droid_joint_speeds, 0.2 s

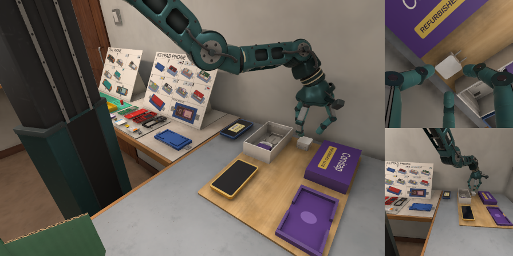R joints -31 37 52 -26 -58 -137, 573 249 924, -1 -1 -100, -100 7 1, 51, tips 0 -34 153, 29 17 153, -29 17 153. Torso joints 811. Base. Camera 419 -413 1276, -30 82 -48, 95 30 -7

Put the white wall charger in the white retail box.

[0.01, -0.01, 0.01, 0.02, 0.01, -0.02, 0.66, 0.000, 0.000, 0.000, 0.000, 0.000, 0.000, 0.000, 0.000, 0.000, 0.000, 0.000, 0.000, 0.00]
